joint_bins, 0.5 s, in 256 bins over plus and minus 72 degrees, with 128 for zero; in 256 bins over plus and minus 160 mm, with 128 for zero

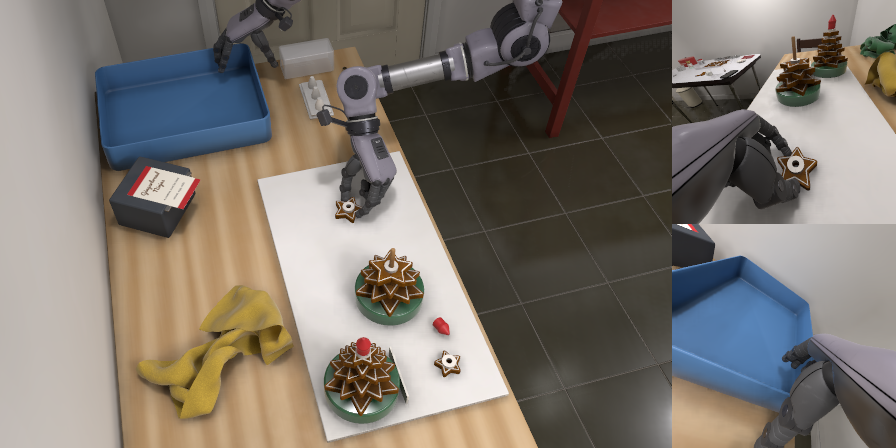R joints 34 -19 44 152 44 -160, 621 41 52, 0 0 -100, 100 0 0, 96, tips 15 -12 123, 26 105 124, 5 106 125, -16 106 122, -40 102 103. L joints 4 4 73 -36 -85 144, 410 439 23, 35 23 -91, 64 -77 6, 18, tips 15 -22 124, 22 -68 125, 5 -43 73, -11 -40 65, -27 -37 59. Torso joints 717. Base. Camera 486 1317 1062, -3 -62 -78, -100 5 -1

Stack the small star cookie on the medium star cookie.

128 128 128 128 128 128 255 128 128 128 128 128 128 128 128 128 128 128 128 128 128 128 119 141 158 141 116 110 7 129 132 129 128 124 129 128 128 124 128 128 125 128 128 126 128 128 128 128
